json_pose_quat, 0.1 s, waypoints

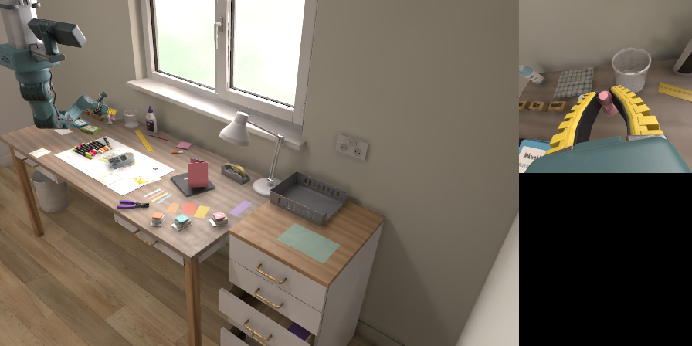R -336 560 60, -19 82 -55, 97 23 0, 17. Base. Camera 1763 -777 1048, -50 70 -51, 79 60 5
{"arm": {"position": [-0.336, 0.560, 0.060], "rotation": [0.373, -0.546, -0.689, -0.296], "gripper": 0.017}, "base": [0.000, 0.000, 0.000]}

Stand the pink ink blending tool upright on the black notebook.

{"arm": {"position": [-0.274, 0.548, 0.061], "rotation": [0.357, -0.582, -0.659, -0.315], "gripper": 0.011}}
